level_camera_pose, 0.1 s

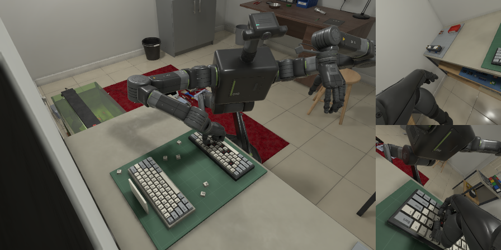R 91 721 725, -1 100 1, 79 0 61, 6, tips 18 31 107, 18 61 108, 6 44 69, -9 41 61, -21 40 55. L 481 511 724, 0 100 0, -13 0 99, 96, tips 15 12 123, 21 -106 124, 4 -106 125, -13 -107 122, -28 -104 102. Base. Camera 754, -1 65 76, 100 2 0
R523680431499600501579500561006t500500500i500500500m500500500r500500500l500500500 L620628431500600500487500599096t500500500i500500500m500500500r500500500l500500500 B500500500

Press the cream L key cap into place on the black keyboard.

R523679431500600500579500561005t500502500m500500504r500499503l500500503
